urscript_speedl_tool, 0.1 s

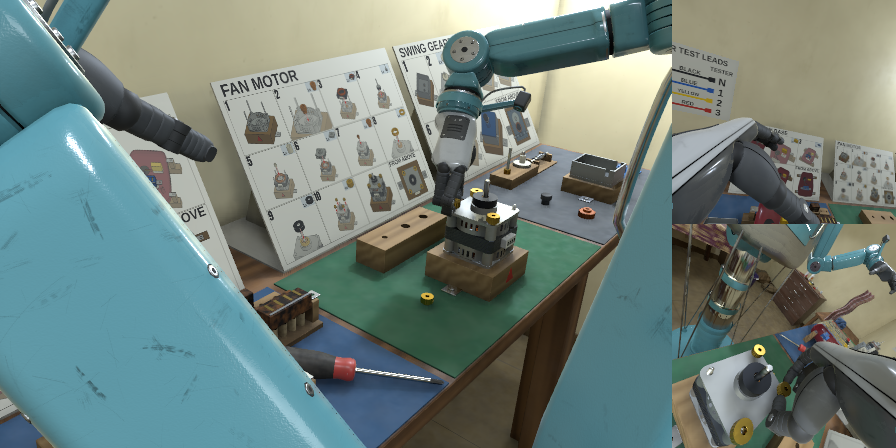R 174 379 835, 0 100 0, -36 0 -93, 10, tips 17 29 106, 18 65 108, 7 44 72. L -130 112 371, 33 50 80, 89 13 -44, 96, tips 15 12 123, 21 -106 124, 4 -106 125. Base. Camera 484, 1 43 90, 100 -2 0

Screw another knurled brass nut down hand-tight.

speedl(in_tool([-0.007, 0.002, -0.005, -0.10, -0.43, -0.61]), a=5) # right
rq_move(229) # right
set_thumb([0.000, 0.000, 0.000]) # right
set_index([0.000, 0.000, 0.000]) # right
set_middle([0.000, 0.000, 0.000]) # right
speedl(in_tool([0.000, 0.000, 0.000, 0.00, 0.00, 0.00]), a=5) # left
rq_move(0) # left
set_thumb([0.000, 0.000, 0.000]) # left
set_index([0.000, 0.000, 0.000]) # left
set_middle([0.000, 0.000, 0.000]) # left
set_base([0.000, 0.000, 0.00])
